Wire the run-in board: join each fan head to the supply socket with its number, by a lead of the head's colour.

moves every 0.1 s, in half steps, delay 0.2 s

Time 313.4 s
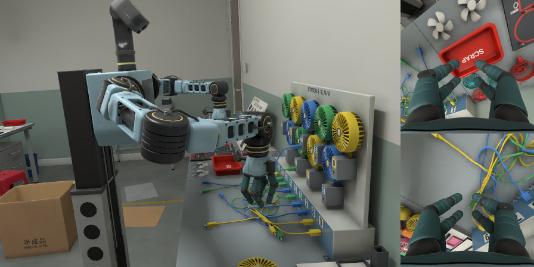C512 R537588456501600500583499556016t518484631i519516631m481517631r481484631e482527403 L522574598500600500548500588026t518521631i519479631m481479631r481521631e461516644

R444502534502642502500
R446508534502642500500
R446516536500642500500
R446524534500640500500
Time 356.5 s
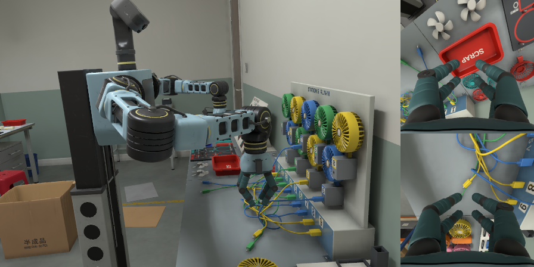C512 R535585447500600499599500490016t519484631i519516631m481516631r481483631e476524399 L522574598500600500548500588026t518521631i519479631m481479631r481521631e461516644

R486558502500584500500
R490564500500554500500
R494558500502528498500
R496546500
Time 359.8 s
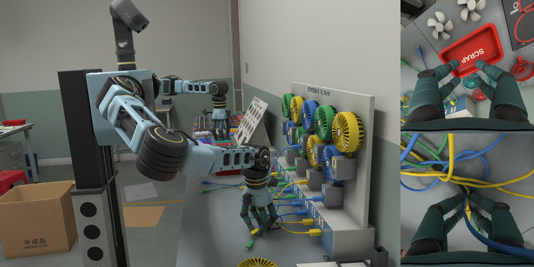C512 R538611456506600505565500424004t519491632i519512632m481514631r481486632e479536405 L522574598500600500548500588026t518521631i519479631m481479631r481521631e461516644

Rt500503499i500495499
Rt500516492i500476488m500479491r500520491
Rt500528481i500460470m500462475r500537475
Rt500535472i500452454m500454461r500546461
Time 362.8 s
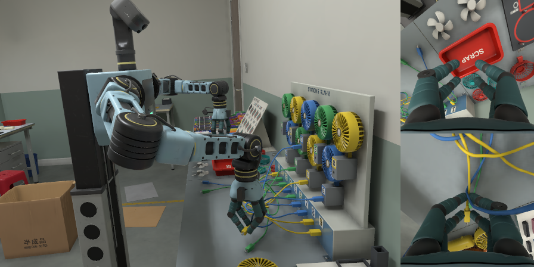C512 R527601442500600500588500452000t519494632i519509632m481510630r481489630e468526396 L522574598500600500548500588026t518521631i519479631m481479631r481521631e461516644

R476540512500528500500
R484532506500520500500t500534474i500453457m500457463r500543462
R488520502t500526482i500461470m500464475r500536474
R492510498t500509494i500482490m500483492r500517492
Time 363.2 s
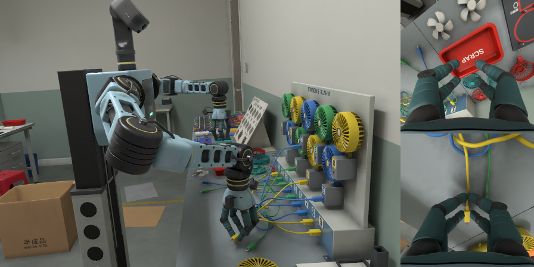C512 R522608445500600500576500435000t519494632i519509632m481510630r481489630e468529397 L522574598500600500548500588026t518521631i519479631m481479631r481521631e461516644

R494502496t500495499i500501498m500499500r500501500
R494500496t500494500i500503499m500502501r500499501
R492500496t500494500i500504499
R492500496i500504500
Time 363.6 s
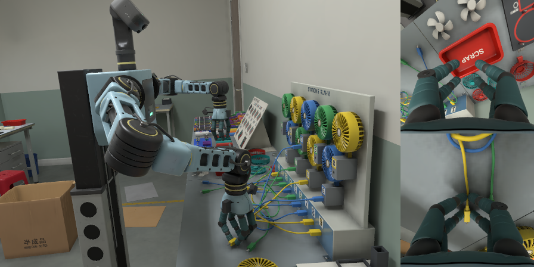C512 R521610445500600500572500431001t519492631i519509631m481511631r481488631e467529397 L522574598500600500548500588026t518521631i519479631m481479631r481521631e461516644

R494500496t500499500i500502500r500501499
hold
R498498498i500499500m500499499
Rr500502499
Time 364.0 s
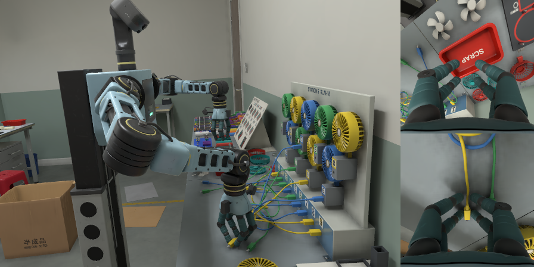C512 R520611444500600500572500431010t519487631i519513631m481513632r481487632e467529396 L522574598500600500548500588026t518521631i519479631m481479631r481521631e461516644

Rm500498499
hold
Rt500505500i500496501m500499500r500501500
Rm500499500r500501500
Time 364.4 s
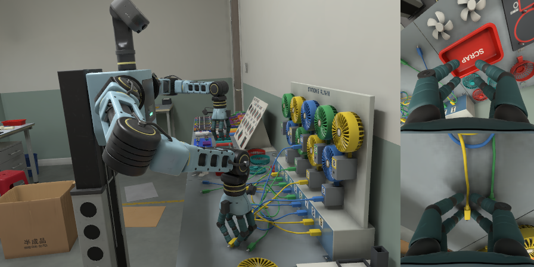C512 R520610444500600500572500431009t519487631i519512631m481513631r481487631e467529396 L522574598500600500548500588026t518521631i519479631m481479631r481521631e461516644

Rt500505500i500496500m500500499r500499500
Rt500505500i500494500m500500499r500500499
Rt500505500i500494500
Rt500506500
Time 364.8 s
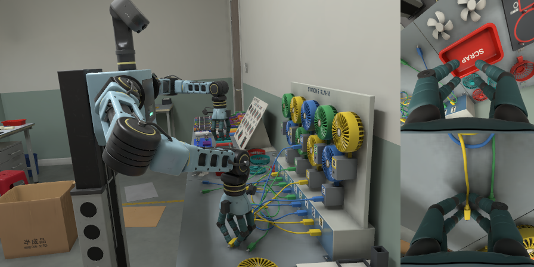C512 R520610444500600500572500431002t519492631i519509632m481514631r481486631e467529396 L522574598500600500548500588026t518521631i519479631m481479631r481521631e461516644

Rt500503499i500496498r500501500
Rt500517491i500476486m500479491r500521491
Rt500528481i500459469m500463476r500537476
Rt500535472i500452454m500455462r500545462
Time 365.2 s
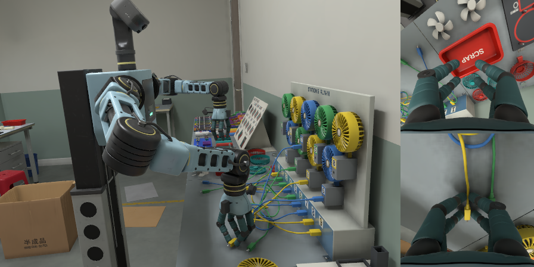C512 R520610444500600500572500431000t519493633i519509633m481514630r481487631e467529396 L522574598500600500548500588026t518521631i519479631m481479631r481521631e461516644

Rt500534473
R500500502m500457463
Rt499533474
hold
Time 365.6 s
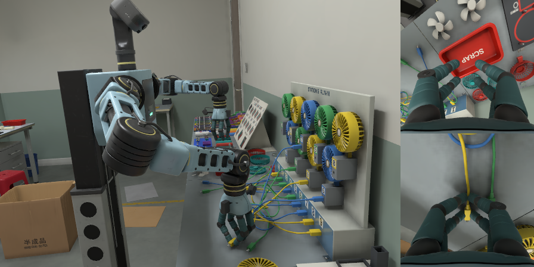C512 R520610444500600500572500431000t519495631i519507632m481511630r481490630e467529396 L522574598500600500548500588026t518521631i519479631m481479631r481521631e461516644

R500498502
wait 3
R500492496500496500500
R500482494502492500500
R504464486502482502500
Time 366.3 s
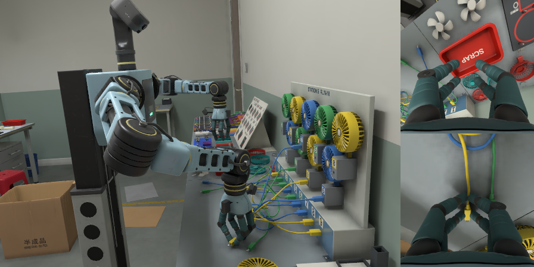C512 R521610445500600500572500431000t519495631i519507632m481511630r481490630e467529397 L522574598500600500548500588026t518521631i519479631m481479631r481521631e461516644

R508446480502470502500
R514428474504450506500
R520416468504430508500
R528408464504408512500e510468496
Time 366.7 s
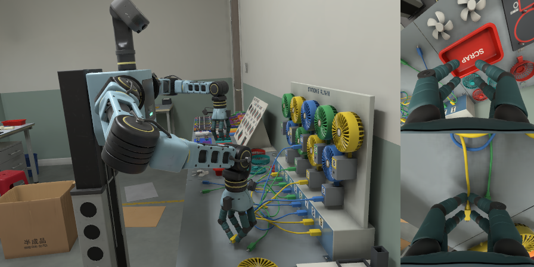C512 R521606443499600500578501437000t519495631i519507632m481511630r481490630e466527396 L522574598500600500548500588026t518521631i519479631m481479631r481521631e461516644

R536404460504392514500e520478502
R544402460502380516500e536484510
R550402464500374516500e546490516
R556404470496370516500
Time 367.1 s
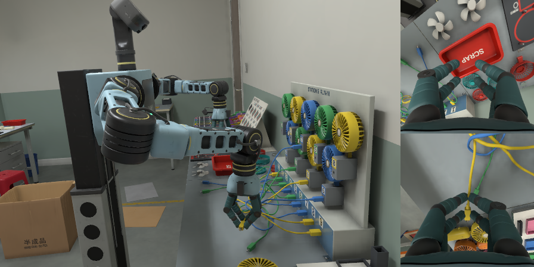C512 R525593438494600501597506475000t519495631i519507632m481511630r481490630e467522395 L522574598500600500548500588026t518521631i519479631m481479631r481521631e461516644

R558406475494368516500
R562410481490370516500
R564416487488376514500
R566422491488384510500
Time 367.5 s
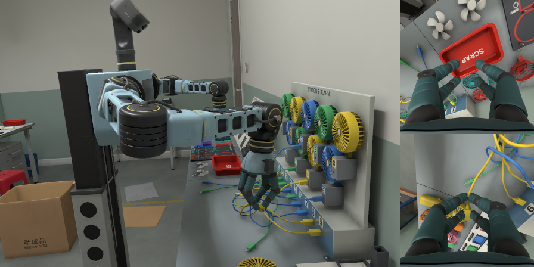C512 R534578432487599494590514541000t519495631i519507632m481511630r481490630e474521398 L522574598500600500548500588026t518521631i519479631m481479631r481521631e461516644

R568430497488392508500
R574438503488400504500
R578448505486408500500e550476536
R584464507488422494500
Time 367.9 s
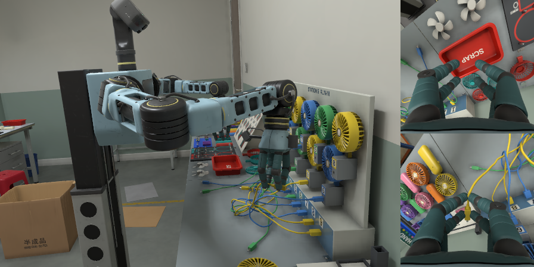C512 R544566430489597480547522585000t519495631i519507632m481511630r481490630e484519403 L522574598500600500548500588026t518521631i519479631m481479631r481521631e461516644

R584480505490438490500
R572494503492458490500
R554504500496474492500
R532508500
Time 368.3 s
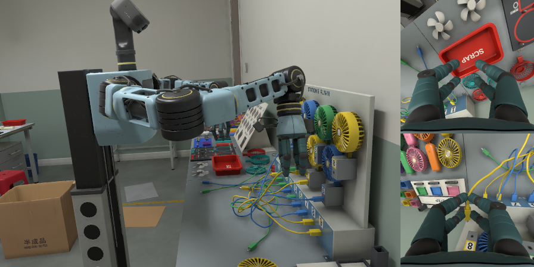C512 R557559431501596472506528596000t519495631i519507632m481511630r481490630e491516408 L522574598500600500548500588026t518521631i519479631m481479631r481521631e460516644

R516506498
hold
hold
R498500500500500498500
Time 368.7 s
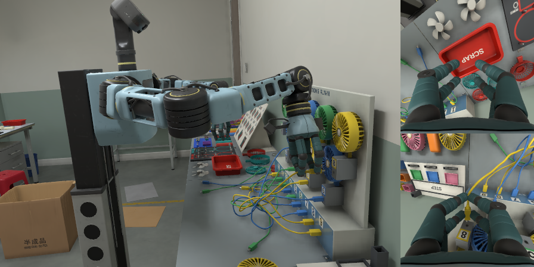C512 R565560431507595471496529595000t519495631i519507632m481511630r481490630e494516411 L522574598500600500548500588026t518521631i519479631m481479631r481521631e460516644

hold
hold
hold
R506500500
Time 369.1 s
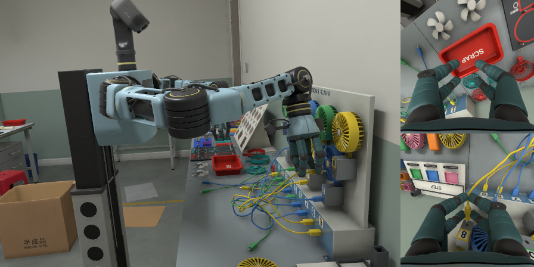C512 R565560431508595471496530595000t519495631i519507632m481511630r481490630e494516411 L522574598500600500548500588026t518521631i519479631m481479631r481521631e460516644

R514500500
R520500500500500502500
R520502498
R520504498
R518506496
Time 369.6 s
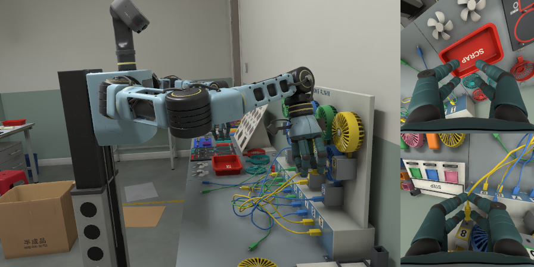C512 R567560431508595471496529595000t519495631i519507632m481511630r481490630e495516412 L522574598500600500548500588026t518521631i519479631m481479631r481521631e460516644

R518504498
R516502498
R512498500
hold
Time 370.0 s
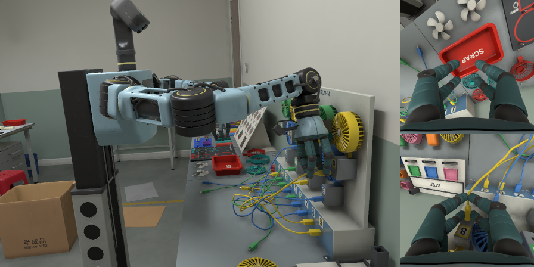C512 R570561431507595471496529596000t519495631i519507632m481511630r481490630e497517415 L522574598500600500548500588026t518521631i519479631m481479631r481521631e460516644

hold
hold
hold
R508500500
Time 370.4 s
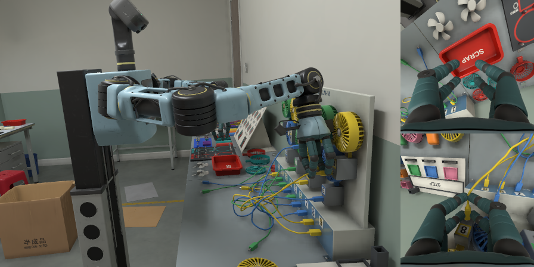C512 R571561431506595471496529595000t519495631i519507632m481511630r481490630e498517416 L522574598500600500548500588026t518521631i519479631m481479631r481521631e461516644

R512500500
R514500500
R514500500
R514500500
hold
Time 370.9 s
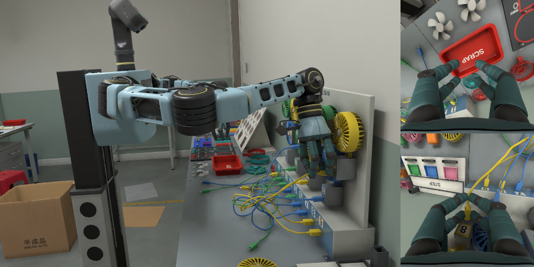C512 R571561431506595471496530595000t519495631i519507632m481511630r481490630e499517417 L521574598500600500548500588026t518521631i519479631m481479631r481521631e461516644

hold
hold
hold
R506500500500500498500
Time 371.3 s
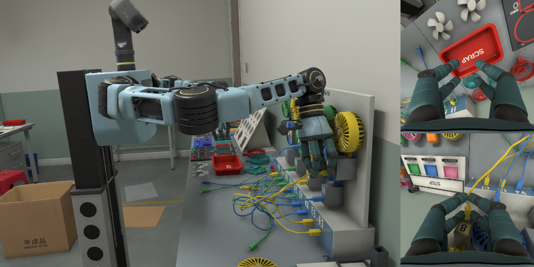C512 R572561431506595471496530595000t519495631i519507632m481511630r481490630e499516417 L522574598500600500548500588026t518521631i519479631m481479631r481521631e461516644

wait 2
R500500500
R494500500
hold
R494498500
hold
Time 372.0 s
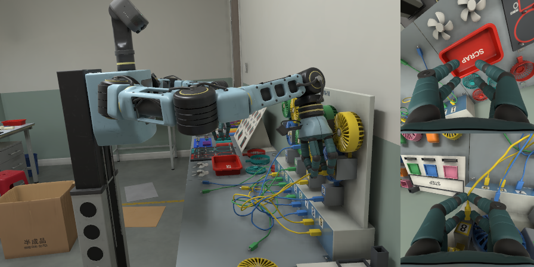C512 R572561431507595471496530595000t519495631i519507632m481511630r481490630e499517417 L522574598500600500548500588026t518521631i519479631m481479631r481521631e461516644

hold
hold
hold
R498500500t499533475i500454457m500457464r500542464
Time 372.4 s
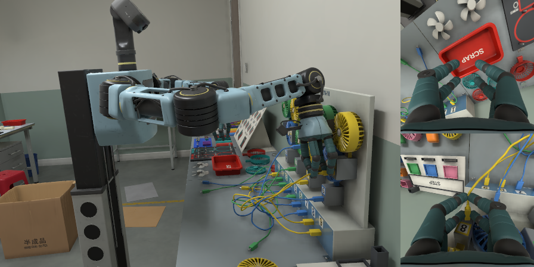C512 R572561431507595471496530595000t519495631i519507632m481511630r481490630e498517416 L522574598500600500548500588026t518521631i519479631m481479631r481521631e460516644

R500500500t499524484i500463471m500465476r500534476
Rt499504495i500487491m500487493r500513493
Rt499489500i500508499m500505501r500494501
Rt500486501i500513500m500507501r500492501
Rt500486501i500515501m500508501r500491501
Rt500494501i500511500r500494501
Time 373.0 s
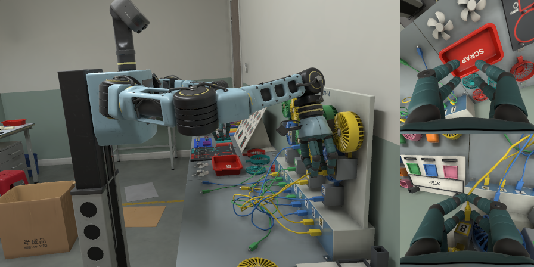C512 R572561431507595471496530595000t519493629i519507630m481512630r481488630e498517416 L522574598500600500548500588026t518521631i519479631m481479631r481521631e460516644

R498496500t500499500i500503500m500502500r500498500
R496492500i500499500
R492488502t500501500i500497500m500499500r500501500
R480478506
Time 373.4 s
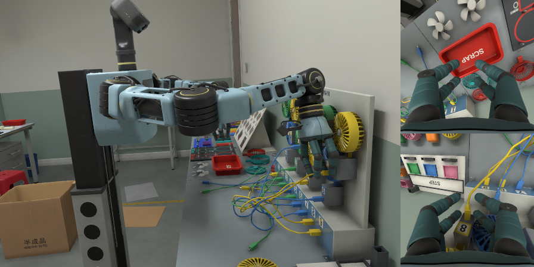C512 R572561431507595471496530595024t519481631i519521631m481519631r481481631e498517416 L522574598500600500548500588026t518521631i519479631m481479631r481521631e460516644

R464470508502504500500i500499500
R436466509508516502500t500504499i500495499m500495499r500506499
R406468505516532502500t500501500i500500501m500500501r500501500
R374480495530558502500t500504499i500494498m500494498r500506498e425502431
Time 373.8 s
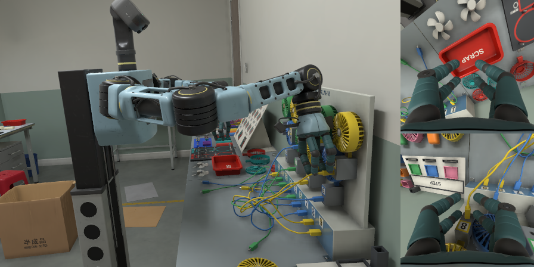C512 R570559432507595471497530595021t519482631i519518631m481518631r481482631e498516415 L522574598500600500548500588026t518521631i519479631m481479631r481521631e460516644

R354494487540582500500t500500501i500500501m500500501r500499500e393504415
R352514485542604496500e377498415
R364532489538618494500i500502501m500502501
R392552497528630494500
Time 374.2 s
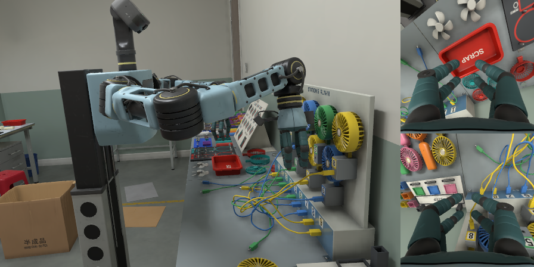C512 R554555432502598482520518596014t519485631i519515630m481515630r481486630e487516405 L522574598500600500548500588026t518521631i519479631m481479631r481521631e460516644

R420570505518640496500
R444584508510646498500
R456592512506648500500
R464596514504644500500
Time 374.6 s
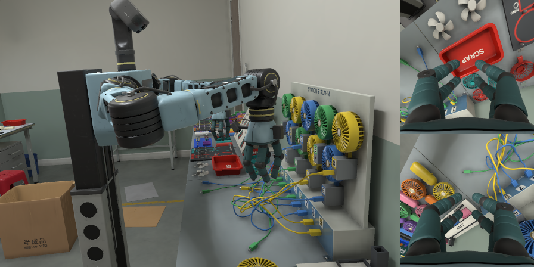C512 R536562431501600498576501565017t519484632i519517631m481517631r481484631e470516395 L522574598500600500548500588026t518521631i519479631m481479631r481521631e461516644

R470600516502638500500
R482610520504628498500
R494618526506614498500
R506620530508592496500
